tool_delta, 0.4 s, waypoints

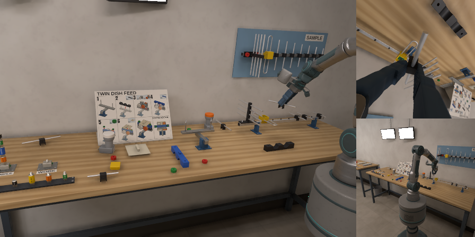R 627 395 1506, -37 86 34, -73 -5 -68, 20. Base. Camera 631, 2 33 94, 100 -5 0

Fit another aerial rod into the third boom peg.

R497342540523497539490 B500500500
